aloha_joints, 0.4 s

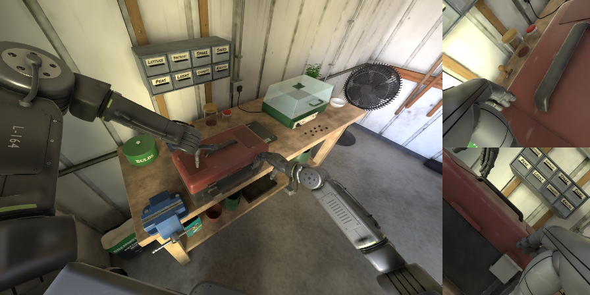R joints 31 33 -42 93 68 -35 -27, 572 -66 1025, 28 36 -89, 55 70 46, 81, tips 13 -10 103, 18 89 104, 3 90 105, -11 90 102, -24 88 86. L joints -62 144 37 115 51 -57 116, 527 210 1082, 1 0 -100, -93 -36 -1, 81, tips 13 10 103, 18 -89 104, 3 -90 105, -11 -90 102, -24 -88 86. Torso joints 887. Camera 133 18 1560, 68 16 -71, 23 -97 0
[-1.085, 2.511, 0.637, 2.015, 0.897, -0.989, 2.018, 1.00, 0.013, 0.010, 0.103, 0.018, -0.089, 0.104, 0.003, -0.090, 0.105, -0.011, -0.090, 0.102, -0.024, -0.088, 0.086, 0.544, 0.571, -0.732, 1.616, 1.193, -0.614, -0.476, 1.00, 0.013, -0.010, 0.103, 0.018, 0.089, 0.104, 0.003, 0.090, 0.105, -0.011, 0.090, 0.102, -0.024, 0.088, 0.086, 0.887]

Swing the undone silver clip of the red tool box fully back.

[-1.151, 2.527, 0.635, 1.982, 0.839, -0.978, 2.059, 1.00, 0.013, 0.010, 0.103, 0.018, -0.089, 0.104, 0.003, -0.090, 0.105, -0.011, -0.090, 0.102, -0.024, -0.088, 0.086, 0.512, 0.563, -0.746, 1.558, 1.251, -0.563, -0.577, 1.00, 0.013, -0.010, 0.103, 0.018, 0.089, 0.104, 0.003, 0.090, 0.105, -0.011, 0.090, 0.102, -0.024, 0.088, 0.086, 0.887]
